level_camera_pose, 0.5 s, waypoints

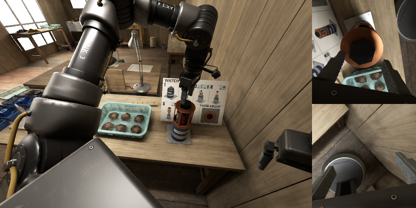R 301 273 79, 30 95 0, 78 -25 -57, 110. L 142 321 420, 0 100 0, -59 0 -80, 68. Head 40 41. Camera 631, 0 65 76, 100 0 0
R575568270530595500578475443110 L536580355500600500441500420068 E500500

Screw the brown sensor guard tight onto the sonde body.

L529569349500600500441500420068
